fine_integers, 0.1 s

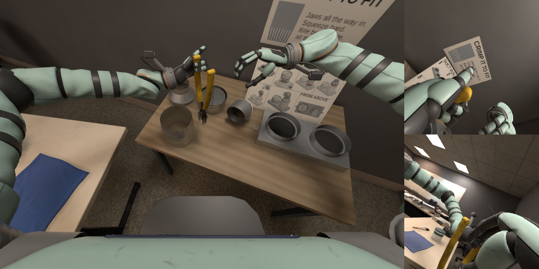R 460 -119 395, -25 65 -72, 17 76 63, 34, tips 13 16 104, 18 62 105, 4 63 105. L 497 -27 418, -34 -86 39, -83 46 30, 0, tips 54 -81 66, 19 -32 51, 4 -36 48. Base. Head 0 54. Camera 107 -1 681, 51 0 -86, 0 -100 0
45984,-11865,39504,-1090,-26579,-9945,3356,1292,1642,10431,1778,6226,10487,367,6289,10489,49719,-2672,41778,8283,-8696,7655,0,5395,-8087,6628,1859,-3199,5110,391,-3637,4754,0,0,0,6,9510

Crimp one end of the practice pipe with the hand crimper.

46376,-11691,39542,-3294,-24511,-9305,3547,1296,1520,10444,1776,6309,10497,367,6351,10503,49695,-2671,41862,8312,-8692,7632,0,5351,-8061,6663,1921,-3507,4832,459,-4128,4380,-1,-4,0,3,9507
